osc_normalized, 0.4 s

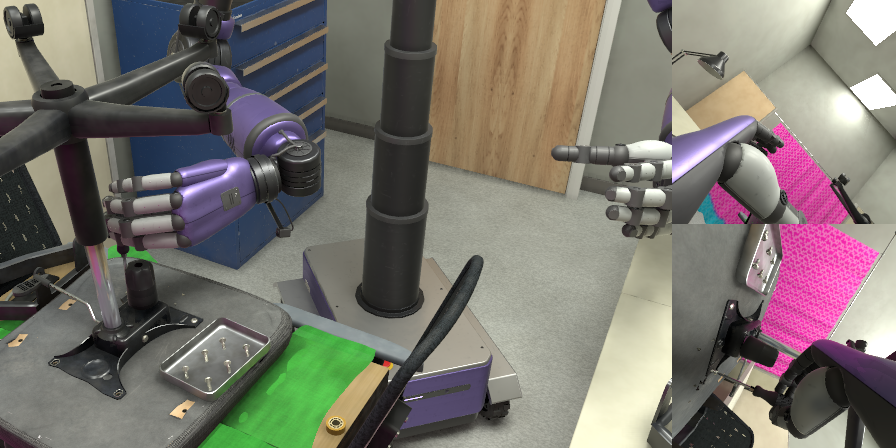R 444 -720 908, -45 -87 -18, 88 -47 10, 26, tips 27 55 217, 37 106 219, 7 109 219, -21 104 212, -48 107 191. L 754 12 1080, -18 -98 10, -96 15 -24, 168, tips 26 18 216, 37 -182 218, 7 -183 219, -22 -184 213, -49 -181 180. Camera 1647 -705 1605, -81 26 -52, 29 96 2

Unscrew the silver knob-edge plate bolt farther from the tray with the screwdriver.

[-0.001, 0.001, 0.014, 0.000, 0.000, 0.000, 0.86, 0.000, 0.000, 0.000, 0.000, 0.000, 0.000, 0.000, 0.000, 0.000, 0.000, 0.000, 0.000, 0.000, 0.000, 0.000, -0.001, 0.000, 0.000, 0.000, 0.000, 0.000, -1.00, 0.000, 0.000, 0.000, 0.000, 0.000, 0.000, 0.000, 0.000, 0.000, 0.000, 0.000, 0.000, 0.000, 0.000, 0.000]
